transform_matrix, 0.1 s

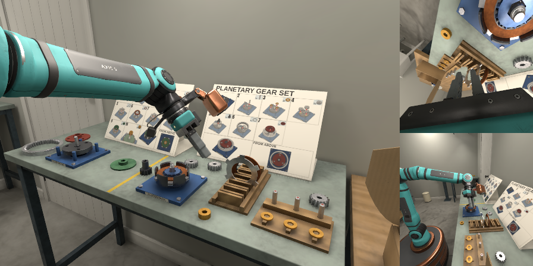R 667 -114 131, 10 -60 -79, 67 63 -39, 19. Camera 104 -405 406, 83 45 -32, 47 -88 -1
matrix: -0.738 0.667 0.102 0.667 0.488 0.632 -0.602 -0.114 -0.466 -0.395 -0.792 0.131; gripper: 0.019

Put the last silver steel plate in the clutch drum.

matrix: -0.501 0.865 0.001 0.687 0.790 0.458 -0.409 -0.148 -0.354 -0.204 -0.913 0.148
